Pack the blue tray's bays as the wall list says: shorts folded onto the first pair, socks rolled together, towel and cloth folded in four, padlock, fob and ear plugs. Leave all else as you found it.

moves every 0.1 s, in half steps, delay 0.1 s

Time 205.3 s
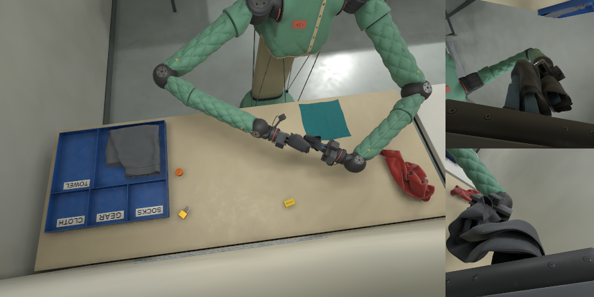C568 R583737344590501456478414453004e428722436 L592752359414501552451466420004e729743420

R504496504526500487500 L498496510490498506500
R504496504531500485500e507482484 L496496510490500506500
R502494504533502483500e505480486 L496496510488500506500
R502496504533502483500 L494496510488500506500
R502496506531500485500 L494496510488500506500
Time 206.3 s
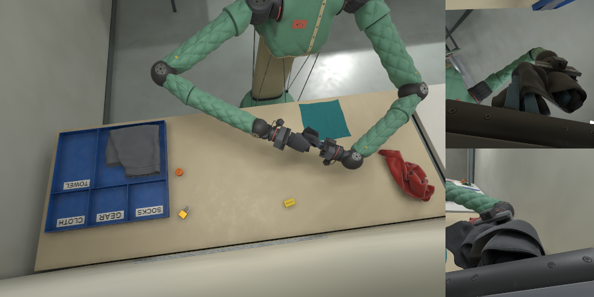C568 R583737344590500456461458418004e428715434 L589751362414501551456447428004e728747422

R504494504533500485500 L496494506488500506500e486510495
R504496504531500485500 L496494506488500506500
R504496504531500483500 L494494506488500506500
R504496504531502483500 L494496504490500506500
R504496504533502485500 L496496504490500506500
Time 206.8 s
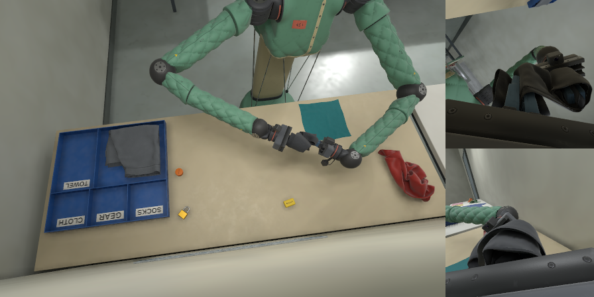C568 R583737344590501457457491410004e428711433 L587750363414501551460436434004e727748422

R504496504533500485500 L496496504488500506500
R504496504531500485500 L496494502488500508500
R504496504531500483500 L496494502488500508500
R504496504531500483500 L496496502488500506500
R504496504531500485500e509480484 L496494502488500506500
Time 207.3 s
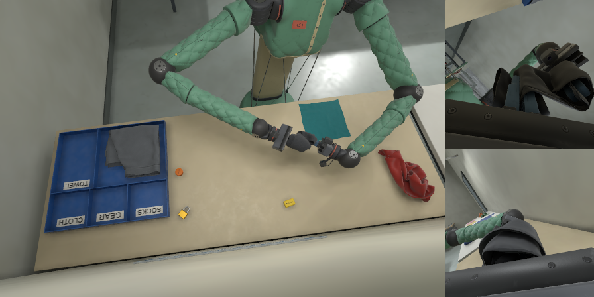C568 R583737344590501457458525413004e428708432 L585749363414500551465427441004e725751422

R504496504533500485500 L496494500488500506500
R504496504533500485500 L494494500488500506500
R504496504533502485500 L494494500488500506500
R502496504533502483500 L496494500488500508500
R502496504531500483500 L496494500488500508500
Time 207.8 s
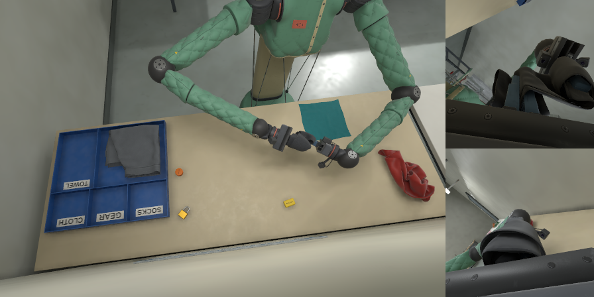C568 R584737344590501457464556426004e428705431 L583748362414501551469419450004e723752421

R504496504531500485500 L496494498490500506500
R504496504529500485500e513484482 L498494498490500506500
R504496504520500491500 L500496500
L500498502
L500496502498500500500
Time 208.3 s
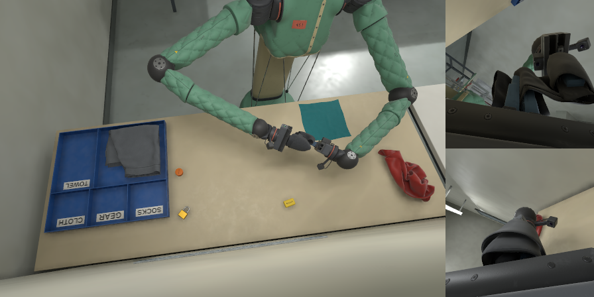C568 R583737344590501457472578443004e429702430 L582748361414500551474414457004e721755421

hold
L502498504
hold
hold
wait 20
R504496504514500491500
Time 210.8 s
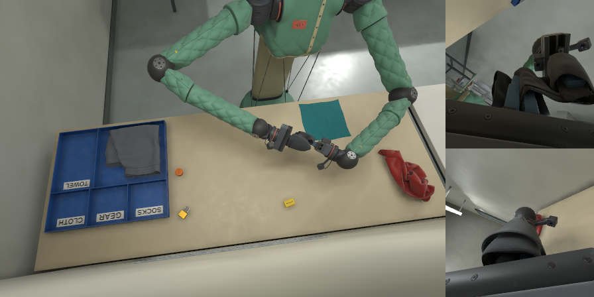C568 R583737344590501457472578443004e429702430 L582747361414501551474413457004e721754421

R504496504529500485500
R504496504533500483500
R504496504533502485500
R502496504533502485500
R502494504531500483500
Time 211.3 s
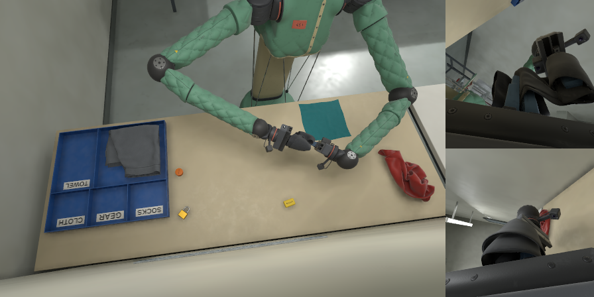C568 R584737345590501457482591464004e429701430 L582747361414501551474413457004e721754421

R504494502531500483500
R504494502533500485500e509486486
R504494504535500483500
R504494504531500483500
R502494502518502489500
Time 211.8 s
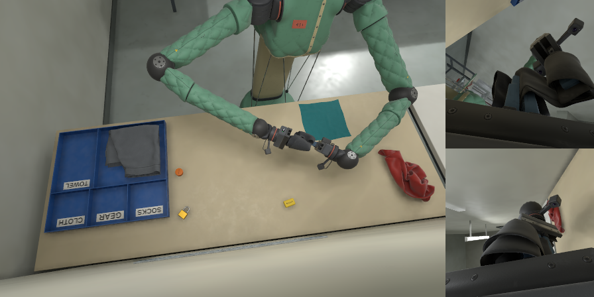C568 R583737345590501457496600494004e429699429 L582747361414501551474413458004e721754421

R502492502506502496500
R504492502502500498500
hold
hold
R502494504
